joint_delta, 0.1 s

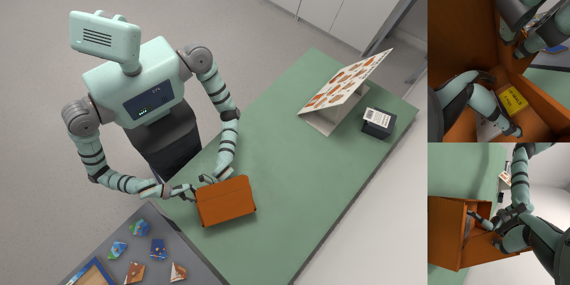R joints 12 22 -24 120 60 -57 -62, 443 -54 148, 79 20 -59, -13 98 16, 0, tips 13 37 102, 19 48 107, 3 47 104. L joints 32 15 -36 88 52 -67 49, 483 -16 51, -14 -38 -92, -93 36 -1, 81, tips 12 17 100, 18 -96 100, 4 -99 101. Torso joints 308. Base. Camera 669 -64 1143, -37 20 -91, 55 83 -4

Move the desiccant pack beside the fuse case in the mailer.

R501501500499503501498500t502512495i498492497m500494496 L499485495485491512501500t500500500i500500500m500502501 B500500500
